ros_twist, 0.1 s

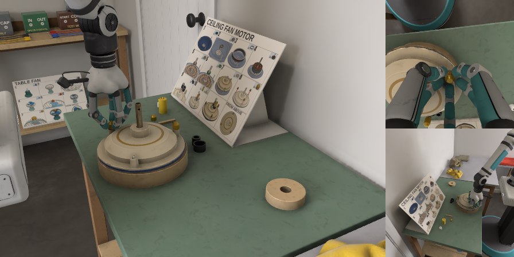R 374 223 93, 0 0 -100, 86 51 0, 23, tips 0 -20 146, 19 -6 146, 11 16 147, -12 16 146, -19 -6 147. Base. Camera 197 -640 511, 38 80 -46, 90 -43 -1

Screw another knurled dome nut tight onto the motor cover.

twist: {linear: {x: 0.000, y: 0.000, z: 0.000}, angular: {x: 0.08, y: -0.03, z: 2.04}}
gripper: {position: 0.023}
thumb: {thumb_x: 0.000, thumb_y: 0.000, thumb_z: 0.000}
index: {index_x: 0.000, index_y: 0.000, index_z: 0.000}
middle: {middle_x: 0.000, middle_y: 0.000, middle_z: 0.000}
ring: {ring_x: 0.000, ring_y: 0.000, ring_z: 0.000}
little: {little_x: 0.000, little_y: 0.000, little_z: 0.000}
cmd_vel: {linear: {x: 0.000, y: 0.000}, angular: {z: 0.00}}
